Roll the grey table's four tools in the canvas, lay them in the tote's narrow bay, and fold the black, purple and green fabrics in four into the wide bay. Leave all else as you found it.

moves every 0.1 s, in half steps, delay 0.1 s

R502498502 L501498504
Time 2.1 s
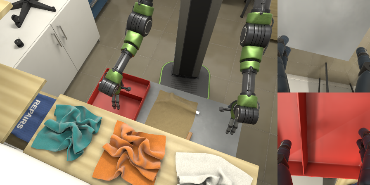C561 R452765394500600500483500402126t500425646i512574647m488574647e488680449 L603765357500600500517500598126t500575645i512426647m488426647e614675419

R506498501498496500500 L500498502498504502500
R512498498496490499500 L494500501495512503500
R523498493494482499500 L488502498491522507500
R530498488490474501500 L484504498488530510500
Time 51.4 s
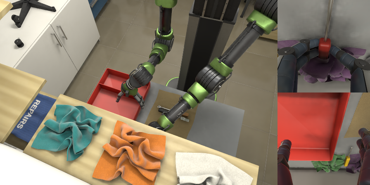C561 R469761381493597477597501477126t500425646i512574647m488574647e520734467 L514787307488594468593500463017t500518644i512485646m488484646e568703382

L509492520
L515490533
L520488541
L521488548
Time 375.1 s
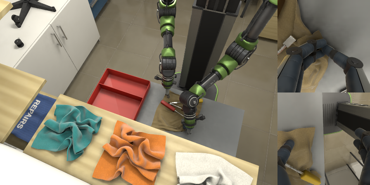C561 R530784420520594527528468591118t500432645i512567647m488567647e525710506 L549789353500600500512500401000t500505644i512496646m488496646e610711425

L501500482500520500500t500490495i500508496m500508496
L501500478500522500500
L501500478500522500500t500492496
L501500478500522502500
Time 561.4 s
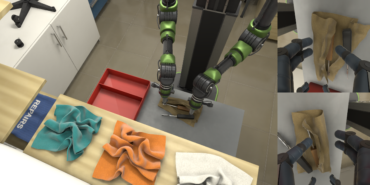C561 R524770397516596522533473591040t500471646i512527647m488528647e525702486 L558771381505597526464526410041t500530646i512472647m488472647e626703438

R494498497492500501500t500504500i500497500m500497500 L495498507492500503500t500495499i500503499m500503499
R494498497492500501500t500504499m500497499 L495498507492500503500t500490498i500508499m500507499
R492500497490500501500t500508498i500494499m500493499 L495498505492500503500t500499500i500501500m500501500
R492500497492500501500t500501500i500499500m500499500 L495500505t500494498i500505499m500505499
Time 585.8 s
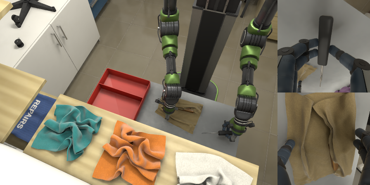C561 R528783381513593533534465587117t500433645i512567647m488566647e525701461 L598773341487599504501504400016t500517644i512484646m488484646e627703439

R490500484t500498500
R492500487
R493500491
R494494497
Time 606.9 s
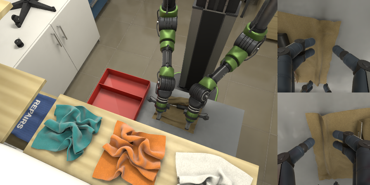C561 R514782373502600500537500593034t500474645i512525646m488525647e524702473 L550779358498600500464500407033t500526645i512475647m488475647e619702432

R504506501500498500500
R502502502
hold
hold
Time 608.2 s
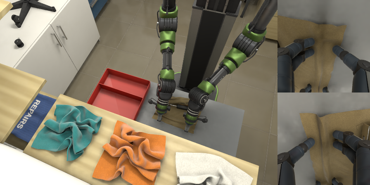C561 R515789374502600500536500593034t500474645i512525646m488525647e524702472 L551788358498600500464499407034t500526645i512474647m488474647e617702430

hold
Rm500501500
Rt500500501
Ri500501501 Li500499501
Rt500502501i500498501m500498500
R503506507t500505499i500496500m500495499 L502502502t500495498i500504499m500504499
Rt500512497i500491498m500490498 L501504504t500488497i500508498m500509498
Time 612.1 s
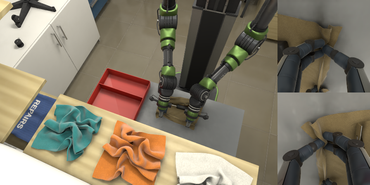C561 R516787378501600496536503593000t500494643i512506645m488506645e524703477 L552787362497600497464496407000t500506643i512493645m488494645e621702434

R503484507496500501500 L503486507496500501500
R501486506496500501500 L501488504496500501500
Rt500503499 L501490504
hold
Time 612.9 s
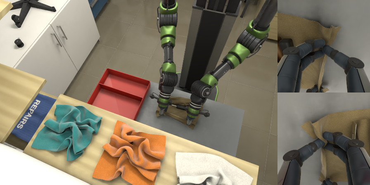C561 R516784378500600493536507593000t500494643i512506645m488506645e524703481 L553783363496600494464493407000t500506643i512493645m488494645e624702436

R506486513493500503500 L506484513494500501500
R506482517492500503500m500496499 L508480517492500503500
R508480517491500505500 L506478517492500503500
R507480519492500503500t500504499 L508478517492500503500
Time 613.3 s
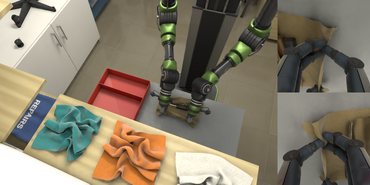C561 R517781380498599489536511593000t500494643i512506645m488506645e524702485 L554781365494599490464489407000t500506643i512493645m488494645e627703439

R507480519492500503500 L506478517492500503500
R507482521492500503500 L507478519492500503500
R509484522489500504500t500504498 L507480521491498505500
R509484524489500504500i500496499 L509482522491498505500
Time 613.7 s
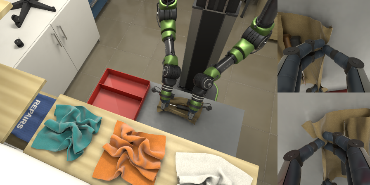C561 R518778383496599484536517592000t500494644i512506645m488506645e524702491 L554777368492599485465483408000t500506643i512493645m488494645e631702442

R509484524489500504500 L509482524491500505500
R509486524490500502500 L511484524490500502500
R509488524490500502500 L510486526490500502500
R508490525490502502500 L510488526490500502500
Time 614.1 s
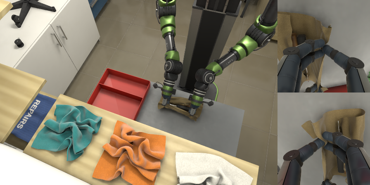C561 R520775387494597477535523591000t500494644i512506645m488506645e523701497 L556774371490597479465477409000t500506643i512493645m488494645e636702445

R510490526489502504500 L508488525489500504500
R510492526489500504500 L510490526489500504500
R510494528491500505500 L510492528489500504500
R510496526489500504500 L512496528489500504500
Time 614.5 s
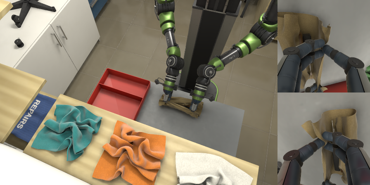C561 R521774391491595471535530589000t500494644i512506645m488506645e521699503 L558772376488595473466470411000t500506643i512493645m488494645e642701448

R510500528489500504500 L510496528489500504500
R510500526489500504500 L510500528489500504500
R510502528490500502500 L510500528489500504500
R510502526490500502500 L510504528489500504500
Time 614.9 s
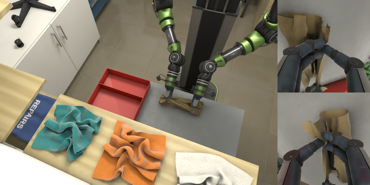C561 R523773396488593465534536587000t500494644i512506645m488506645e518698508 L559771380485593467467463413000t500506643i512493645m488494645e647700449

R510506528490500502500 L510506528490500502500
R508506525491500505500 L510506528490500502500
R508508525491500505500 L510508526489500504500
R509508524492500503500 L510510526491500505500
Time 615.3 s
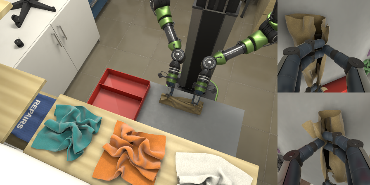C561 R525774400486591460533542584000t500494643i512506645m488506645e514696512 L561772385483590461468457415000t500506643i512493645m488494645e652699448

R510510526490500502500 L510512526491500505500
R509510524490500502500 L511512524492500503500
R507510519492500503500 L509510520492500503500
R504506515493500503500 L506506515493500503500
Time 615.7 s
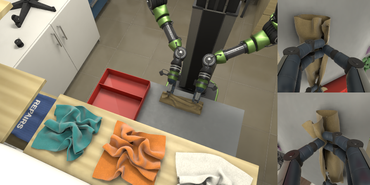C561 R526776404485588454533548581000t500494643i512506645m488506645e509695513 L563774389481587455469452418000t500506643i512493645m488494645e655698446

R503504508 L503504508
hold
hold
hold
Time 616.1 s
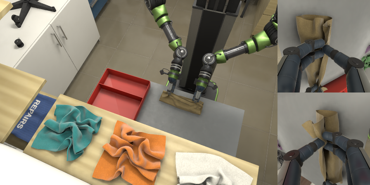C561 R527777405484587453532550580000t500494643i512506645m488506645e507695512 L563775390480586454470449419000t500506643i512493645m488494645e656698444

hold
R503500507 L501500504
R504500511 L503500508
R504500511t500501499i500500499m500499499 L505500509t500500499i500501500m500499500
Rt500496501i500504501m500503501 L503500507t500505501i500496501m500495501
Rt500489502i500510501m500510501 L502498502t500512502i500490502m500489502
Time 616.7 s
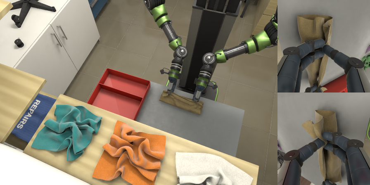C561 R527777407484587453532550580000t500494643i512506645m488506645e506695512 L564775391480586454470450419000t500506643i512493645m488494645e656698444

R500496498t500488502i500511501m500511501 L500496498
R498496498i500508501
R498494498t500496500 L500496498
R500496502t500499500 L500498502
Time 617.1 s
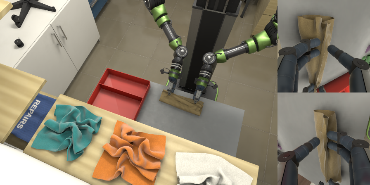C561 R527777406484587453532550580016t500483645i512516646m488516646e506694512 L564775391480586454470450419015t500517645i512484647m488485647e657698444

R503498507 L501498506m500499500
R504500511 L504498513
R506500515 L506498515
R507498519 L507498519
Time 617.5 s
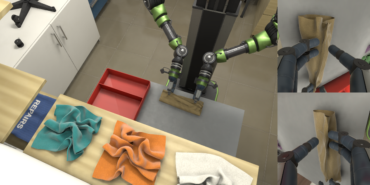C561 R528776407484587453532550580018t500482645i512517647m488517646e505694513 L564774392480586454470450419017t500518645i512483647m488483647e657697444

R507496521 L509498520
R507494521 L509494522
R507490519 L507490519
R508484515 L506484515
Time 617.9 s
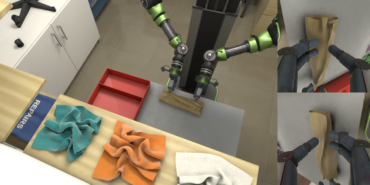C561 R529776411484587453532550580018t500482645i512517647m488517646e501693513 L565774395480586454470450419017t500518645i512483647m488483647e659697442

R504478511502500500500 L504480511
R501480504506500499500 L501482504505500497500
R499484496511500496500 L498488498511500496500
R498486490517500494500 L497492492517500492500
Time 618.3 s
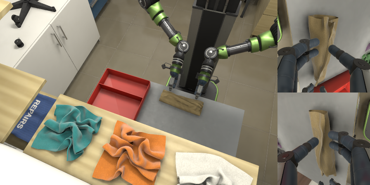C561 R530773413484587454532549581018t500482645i512517647m488517646e498692513 L566771398480587454470450419017t500518645i512483647m488483647e661696440

R494486485521500493500 L496492487521500493500
R495486481524500491500 L494492483524500491500
R493488479524500489500 L493492481525500492500
R491490476524500489500 L491494478525500492500
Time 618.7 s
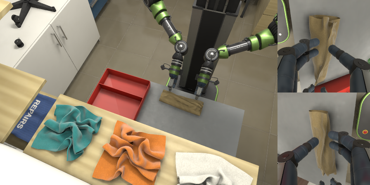C561 R529770411488593465534538586018t500482645i512517647m488517646e505693516 L565770396485592465468462413018t500518645i512483647m488483647e660696445

R492492473524498489500 L490494474525500492500
R490494470525498492500 L490496472524500489500
R490496470525498492500 L488496470524502491500
R490498474521500493500 L490498474519502493500
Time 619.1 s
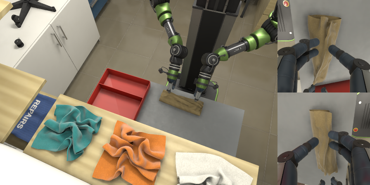C561 R527769406494598479536522591018t500482645i512517647m488517646e514695514 L564769392490597480466478409018t500518645i512483647m488483647e653698449

R493498481515500494500 L493498479515502496500
L498498490508500497500
hold
hold
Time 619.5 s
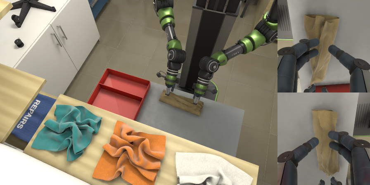C561 R526769403498599489536511593018t500482645i512517647m488517646e519698508 L562769388494599490464488407018t500518645i512483647m488483647e647700450

R500498500500500500500
hold
R500500500
hold
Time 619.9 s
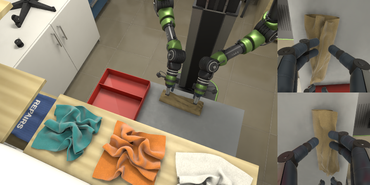C561 R526769403498599489536511593018t500482645i512517647m488517646e519698508 L562769388494599490465489407018t500518645i512483647m488483647e647700450

hold
hold
R500502502
hold
hold
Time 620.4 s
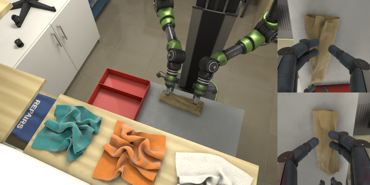C561 R526769403498599489536511593018t500482645i512517647m488517646e519698508 L562769388494599490465489407018t500518645i512483647m488483647e647700450

hold
R500498502502500498500t500496500i500505500m500504500 L498500502502500498500t500504500i500496500m500496500
R498500502505500497500t500487500i500513500m500513500 L494502501504500499500t500513500i500487500m500488500
R493500503507500495500t500479500i500521500m500521500 L490502501507500497500t500521500i500479500m500480500
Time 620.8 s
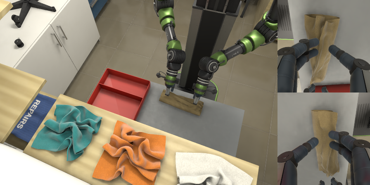C561 R526769403499600490536510593022t500480645i512519647m488519646e519698508 L562769388494599491464490407021t500520645i512482647m488481647e647700450

R492502503509498495500i500518500 L488502500508500497500t500518500i500481500m500481500
R489500504511498496500 L486500502510500498500
R490500502511498494500 L486500502512500498500t500505500
R489502504511500494500 L486500502512500498500m500498500
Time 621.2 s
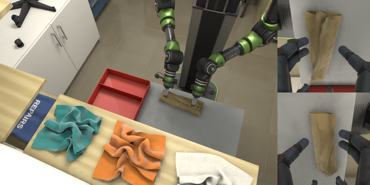C561 R524770403502600496536503593059t500461645i512538647m488538646e521698507 L560769388496600496464495407059t500539645i512462647m488462647e644701448

R490502502509500493500 L486502502510502498500
R491504505511500496500 L486502502511502496500
R491504505511500496500 L486502502511500496500
R491506505511500496500 L488504500510500498500
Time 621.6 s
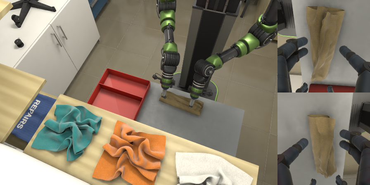C561 R522770404506600502536496593061t500460645i512539647m488539646e524699505 L557770389498600503464502407062t500540645i512461647m488461647e639701446

R491508505511500494500 L490508501510500498500
R493512503511500494500 L490510501510500498500
R493514505511500496500 L492512503511500496500
R495518505511500496500 L494514501511500496500
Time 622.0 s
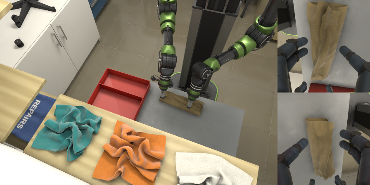C561 R521772405510599509535488593061t500460645i512539647m488539646e525700502 L555771389500599510464509407062t500540645i512461647m488461647e635702444

R495520505511498496500 L496518501511500496500
R497524506510498498500 L498522502510500498500
R499530508508500497500 L497524504510500498500
R501530508506500499500 L499526506508500497500
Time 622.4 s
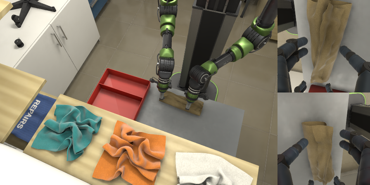C561 R520776406512598516534481592061t500460645i512539647m488539646e525701498 L554775389503599517464517408062t500540645i512461647m488461647e631702442

R503530508 L501526508
R503526508 L501522506
R503518508 L503518507
R503510508 L503510507
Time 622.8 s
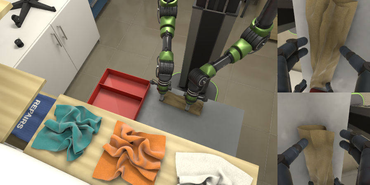C561 R520782407512598518534479592061t500460645i512539647m488539646e525701496 L554779390504598520464520409062t500540645i512461647m488461647e629702441

R505504509 L505504509
R504500511 L504500511
R506500513 L504500511
R506500515 L504500513
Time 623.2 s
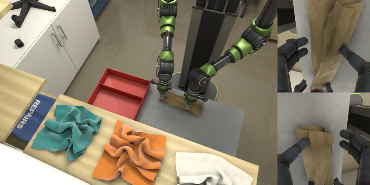C561 R521782408512598518534479592061t500460645i512539647m488539646e525701497 L555780391504598520464520409062t500540645i512461647m488461647e630702441

R506500515 L506500513
R506498515 L506500515
R506498517t500499500 L506500513
R506500515 L504500511
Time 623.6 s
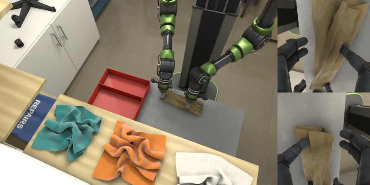C561 R522782411512598517534479592061t500460645i512539647m488539646e525700500 L556781393504598520464520409062t500540645i512461647m488461647e631702442

R504500511 L503498508502500500500
hold
Rt500500501
L502500502
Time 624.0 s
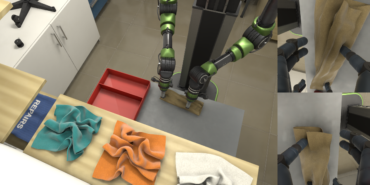C561 R522782412512598517534479592062t500459645i512539647m488539646e525700501 L556781394504598520464520409062t500540645i512461647m488461647e632702442

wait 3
R501500504 L501496504
R501498508 L503494507
R502498512t500500499 L504490511498500500500t500499500
R502496516498500500500 L506488513
